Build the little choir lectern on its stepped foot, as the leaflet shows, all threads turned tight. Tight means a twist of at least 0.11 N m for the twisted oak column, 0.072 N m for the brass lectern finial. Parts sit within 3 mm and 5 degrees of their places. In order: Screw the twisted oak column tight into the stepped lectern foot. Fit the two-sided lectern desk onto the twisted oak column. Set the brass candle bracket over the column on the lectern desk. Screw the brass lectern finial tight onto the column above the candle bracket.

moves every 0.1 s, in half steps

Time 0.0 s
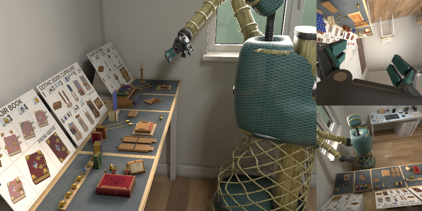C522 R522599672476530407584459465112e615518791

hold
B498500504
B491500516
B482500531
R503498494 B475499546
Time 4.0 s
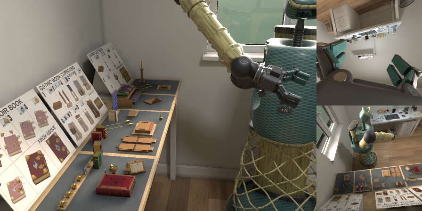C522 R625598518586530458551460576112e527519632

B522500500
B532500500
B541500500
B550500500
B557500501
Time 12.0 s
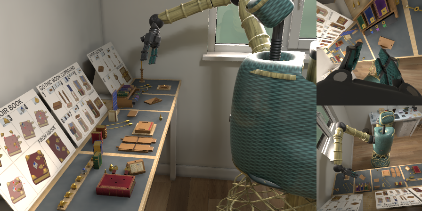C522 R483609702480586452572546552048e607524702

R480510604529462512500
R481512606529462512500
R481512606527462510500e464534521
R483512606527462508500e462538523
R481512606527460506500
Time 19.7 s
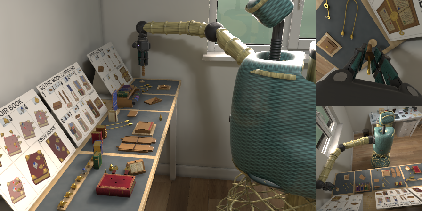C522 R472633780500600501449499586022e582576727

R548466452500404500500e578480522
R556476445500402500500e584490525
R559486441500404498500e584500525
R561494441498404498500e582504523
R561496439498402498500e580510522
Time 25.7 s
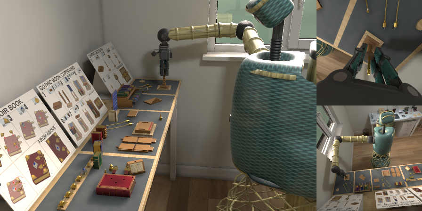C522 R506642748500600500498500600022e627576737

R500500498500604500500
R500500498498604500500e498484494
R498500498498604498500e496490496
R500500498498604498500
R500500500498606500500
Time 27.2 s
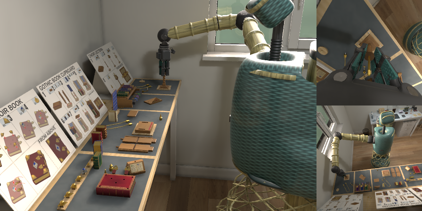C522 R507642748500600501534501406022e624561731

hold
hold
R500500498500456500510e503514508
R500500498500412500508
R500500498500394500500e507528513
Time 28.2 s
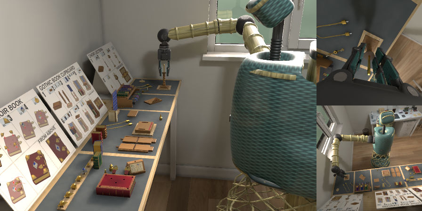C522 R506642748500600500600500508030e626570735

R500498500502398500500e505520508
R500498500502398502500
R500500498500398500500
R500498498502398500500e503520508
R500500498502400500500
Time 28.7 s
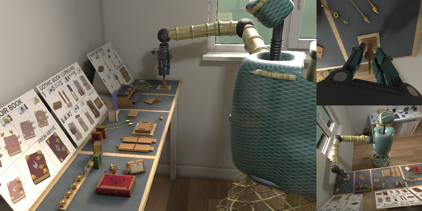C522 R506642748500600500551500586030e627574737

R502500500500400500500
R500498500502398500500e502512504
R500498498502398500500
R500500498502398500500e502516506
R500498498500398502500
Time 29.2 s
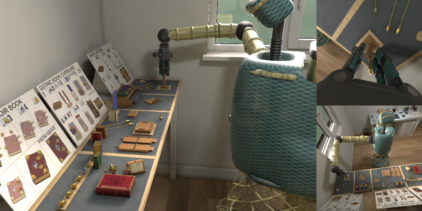C522 R507642748500600500459500591030e627578738

R500500498500398500500
R500498500502398500500e500514504
R500498498502398500500
R502500500502398500500
R500498500502400502500e502512504
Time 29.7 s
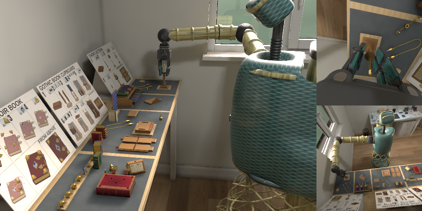C522 R507642748500600500402500519030e627581739

R498498498502400500500
R500498498500398500500
R500500498500398500500e500514504
R500498498502398500500
R500500500502398500500
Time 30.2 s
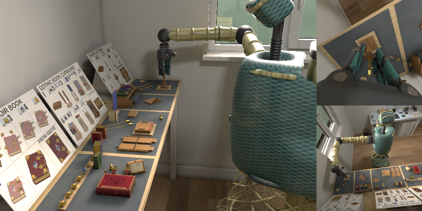C522 R507642748500600500428500431030e627584740

R500498498502404500500e502510502
R500498498500438500500
R500500500500476500500
hold
hold
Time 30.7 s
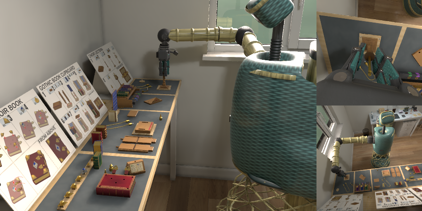C522 R506642748500600500467500405030e627585740

R500498498500542500481
R500498498498584500500
R500498498498602500500e502492498
R500498498500602500500
R500500498500602500500e500492498
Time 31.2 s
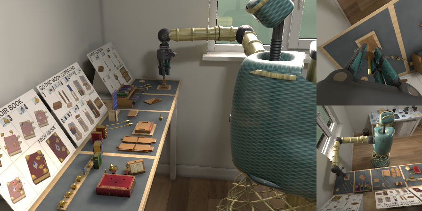C522 R506642748500600500415500448022e627583739

R500498498498602500500
R500500498498602500500e500492498
R500500498498602498500
R500498498500602498500e498492498
R500498498500602498500
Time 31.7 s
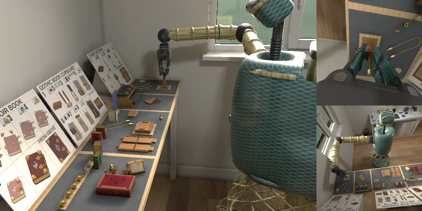C522 R506642748500600500408500540022e627581739

R502500498498602500500
R502500498498602500500e500488496
R500500498498602498500
R500500498498602498500e496490496
R500500496498602498500
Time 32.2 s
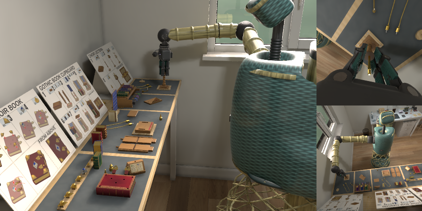C522 R506642748500600500480500598022e627577738

R500498498498602500500
R500500498498600500500e498488496
R500500498498600500500
R500500498498602498500e498486494
R500500496498602498500
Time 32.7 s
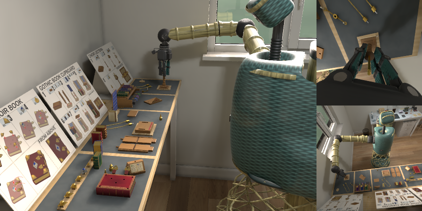C522 R506642748500600500568500573022e627573736

R500500496498602500500e498486494
R500500498498602500500
R500500498498602500500e498486494
R500500498498604500500
R500500498498606500500e497482492
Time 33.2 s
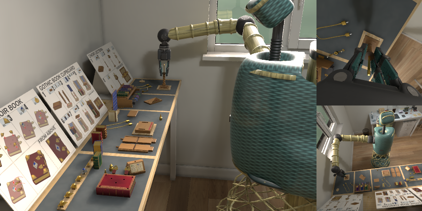C522 R506642748500600500600500496022e626569734

R500500498498606500500
R500500496498606498500e493478491
R500500496498606498500
R502500498498602498500e493478491
R502502498498568498500
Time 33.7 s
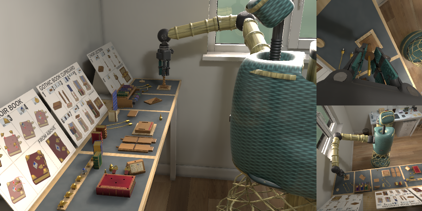C522 R506642748500600500543500410022e624562732

hold
R500500498500504500500
hold
hold
R500500498500454500510
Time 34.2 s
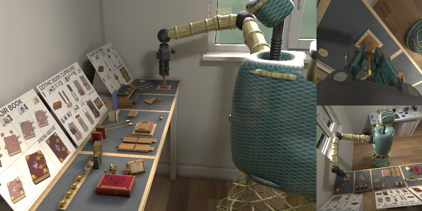C522 R506642748500600500536500407023e624561731

R500500498500410500508e505524512
R500500500502394500500
R500500500502394500500e507528511
R500498498502392500500
R502498500500394500500e507522509
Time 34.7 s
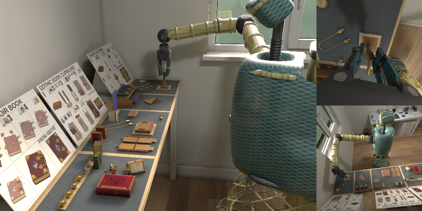C522 R507642748500600500598500479030e625568734

R500498498500396500500
R500500498502398500500e505522510
R500498498502398502500
R500500500500398500500e505520508
R500498500502398500500
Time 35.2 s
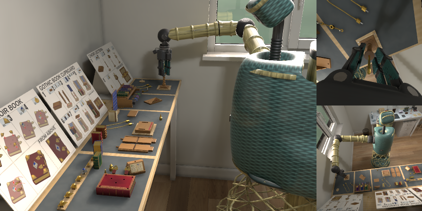C522 R507642748500600500573500568030e627573736

R500500498502398500500e502518506
R500498498502398500500
R500498500500400500500
R500498498500400500500e502516506
R500498498502398500500
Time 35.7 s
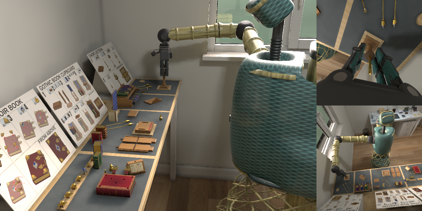C522 R507642748500600500487500599030e627577737

R500500500502398502500
R500500498502398502500e502516506
R500500498502398500500
R500498500502400500500
R500498500502398500500e500514504
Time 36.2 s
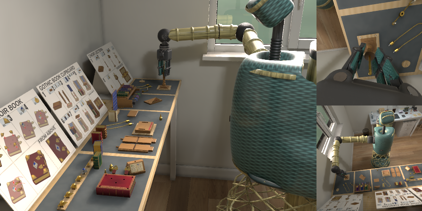C522 R506642748500600500411500546030e627580738

R502498498502398500500
R500500498500398500500
R498498498500398500500e500514504
R500498498502398500500
R502500500502400500500
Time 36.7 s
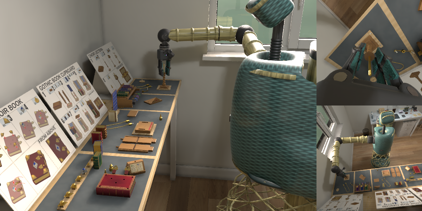C522 R507643748500600500411500454030e627583740

R500498500502400500500
R500498498502398500500e500514504
R500498498500402500500
R500500500500436500500
hold
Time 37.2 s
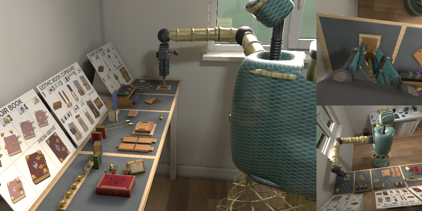C522 R507643748500600500467500406030e627585740

hold
R500498498500500500500
hold
R500500498500506500481
R500500498500538500500
R500498498500576500500
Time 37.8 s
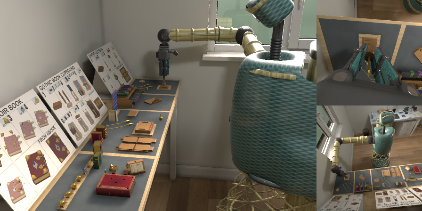C522 R506643748500600500457500410023e627585740

R500498498498598500500e502494498
R500498498498602500500
R500500498500602500500e500494498
R500500498500602500500
R500500498498602500500
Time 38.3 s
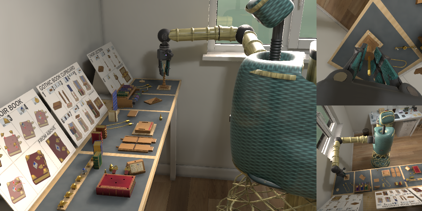C522 R506642748500600500402500482022e628582739

R500500498498602500500e500492498
R500500498498602498500
R500500498498602498500
R502500498498602498500e498494498
R502500498500602498500
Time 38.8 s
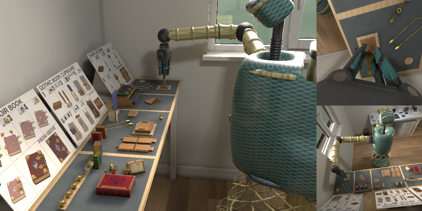C522 R506642748499600500428500570022e627580738

R502500500498602498500
R500500498498602500500e498488496
R500500498498602500500
R500500498498602500500e498488496
R500500498498602498500
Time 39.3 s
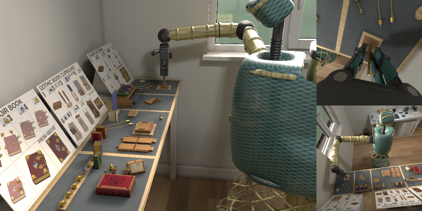C522 R507642748499600500516500599022e627576737

R500500498498602498500e496490496
R500500498500602500500
R500502498500602500500
R500502498498602500500e498484494
R500502498498602498500
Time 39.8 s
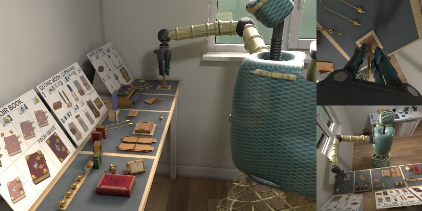C522 R507642748500600500590500544022e627572736

R500502498498602500500e496486494
R500502496500602500500
R500502496498604500500e495482492
R500502498498606498500
R500502498498608498500e495480490
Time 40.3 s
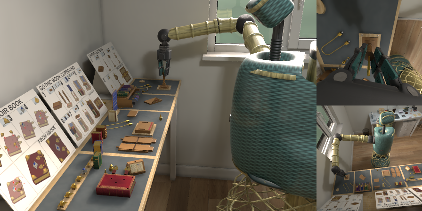C522 R506642748500600500587500451022e625566733

R502502498498608498500
R502502498498604500500e495478490
R500502498500572500500
R500502498500528498500
hold
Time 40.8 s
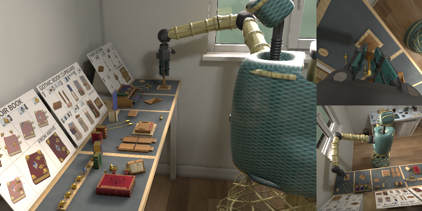C522 R506642748500600501532501405022e624562731

hold
R500500500500500500500
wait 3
R500498498500500500500
hold
hold
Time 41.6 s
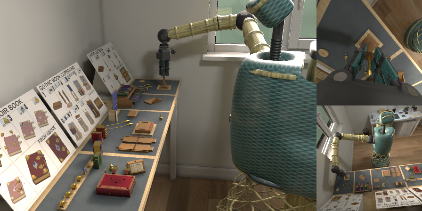C522 R507642748500600500532500405022e624562731

hold
R500500498502454500510e505526512
R500500498502410500508
R502502500500394500500e507534515
R500498498500394500500
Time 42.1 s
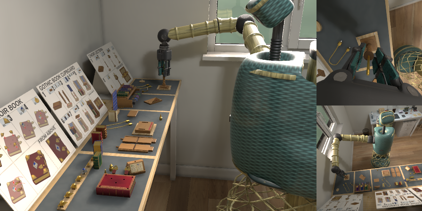C522 R507643748500600500581500442030e625567734

R500500498502394500500e505522510
R500498498502396500500
R500500500502398500500e505520508
R500500500500398500500
R500500498500398500500e505520508
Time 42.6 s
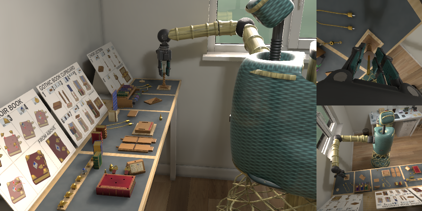C522 R507643748500600500594500534030e626572736

R500498498502398502500
R500498498502398502500e504516506
R500498498502398500500
R500500498502400500500e500516506
R500498498502400500500
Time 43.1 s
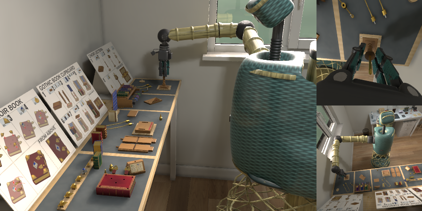C522 R506643748500600500527500596030e627576737

R500498500502398500500e500512504
R500498500502398500500
R500500498500398500500e500518506
R500500498500398500500
R500500500502398500500
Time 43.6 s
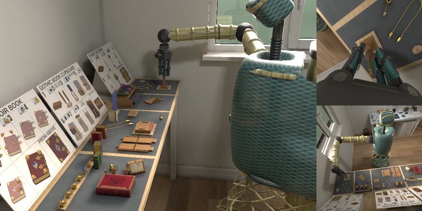C522 R506643748500600500436500577030e627580739

R500498500502398500500e502514504
R500496498502400500500
R502500500502400500500
R500500498502398502500
R500498496500398500500e502514504
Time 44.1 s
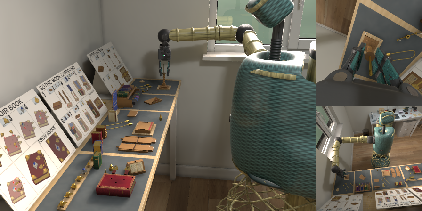C522 R507643748500600500400500492030e628582739

R500498498500398500500
R500500500502398500500
R500498500502398500500e500510502
R500498498502400500500
R500500500500402500500
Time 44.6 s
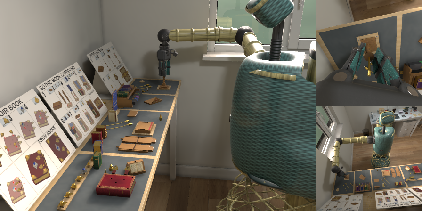C522 R506643748500600500448500415030e627585740

R500498500500432500500
R500498498
R500498498500496500500
hold
R500498498500502500481
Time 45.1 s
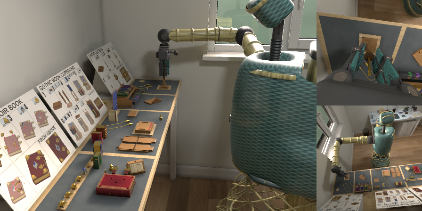C522 R507643748500600500467500406030e627585740

R500498498500534500500e502504502
R500500498500574500500
R500500498500596500500
R500500498500602500500e500494498
R500500498500602500500
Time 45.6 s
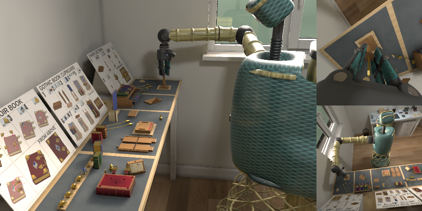C522 R506643748500600500412500453023e628584740

R500500500498602500500
R500500500498602500500e500492498
R500500498500602500500
R500500498500602498500
R500500498498602498500e498494498
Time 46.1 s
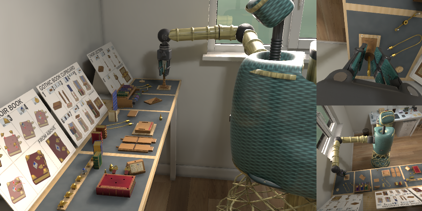C522 R506642748500600500411500545023e627581739

R500502498498602500500
R502502500498602500500
R502502500498602498500
R500502498498602498500e498490496
R500502498498602500500
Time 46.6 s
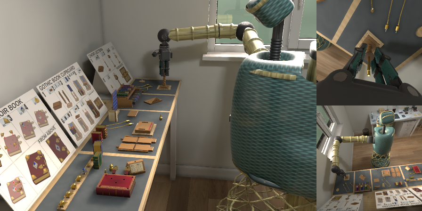C522 R506643748500600500485500599023e627578738

R500502500498602500500e500494498
R500502498498602498500
R500502498498602498500
R500502498500600500500e500488496
R500502498500600500500
